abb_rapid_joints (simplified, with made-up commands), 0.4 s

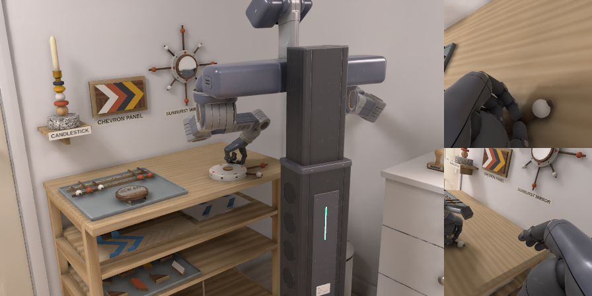R joints 58 77 -64 38 129 -95 -60, 545 -375 183, -7 59 -80, 64 64 42, 96, tips 15 -12 123, 21 106 124, 4 106 125, -13 107 122, -28 104 102. L joints -10 69 -83 61 36 -104 117, 523 -35 4, -2 0 -100, -66 -75 1, 0, tips 18 -36 106, 19 -54 108, 6 -44 64, -10 -43 57, -22 -41 52. Torso joints 541. Base. Camera -1068 642 580, 90 -35 -27, -37 -93 -3
T_ROB_R: MoveAbsJ [58.3,76.8,-63.8,37.6,128.6,-95.5,-60.1], v10, fine, tool0;
T_ROB_R: g_MoveTo 96.0;
T_ROB_R: Set_thumb [14.9,-12.0,123.1];
T_ROB_R: Set_index [21.1,105.7,124.2];
T_ROB_R: Set_middle [4.0,106.3,125.3];
T_ROB_R: Set_ring [-12.5,106.7,121.6];
T_ROB_R: Set_little [-28.1,104.4,102.2];
T_ROB_L: MoveAbsJ [-10.2,68.7,-83.2,61.2,36.3,-103.8,116.6], v10, fine, tool0;
T_ROB_L: g_MoveTo 0.0;
T_ROB_L: Set_thumb [18.3,-36.2,106.3];
T_ROB_L: Set_index [19.3,-54.0,107.9];
T_ROB_L: Set_middle [6.3,-44.2,64.2];
T_ROB_L: Set_ring [-10.1,-42.8,57.0];
T_ROB_L: Set_little [-21.5,-41.3,51.8];
Set_torso [540.8];
Set_base [0.0,0.0,0.0];

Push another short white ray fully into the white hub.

T_ROB_R: MoveAbsJ [58.2,76.8,-63.8,37.5,128.6,-95.5,-60.2], v10, fine, tool0;
T_ROB_L: MoveAbsJ [-8.6,67.9,-83.5,64.2,35.9,-105.1,117.6], v30, fine, tool0;
T_ROB_L: Set_thumb [18.2,-39.3,105.2];
T_ROB_L: Set_index [19.9,-49.9,105.5];
T_ROB_L: Set_middle [6.2,-44.2,64.3];
T_ROB_L: Set_ring [-10.2,-42.9,57.0];
T_ROB_L: Set_little [-21.1,-41.3,51.8];
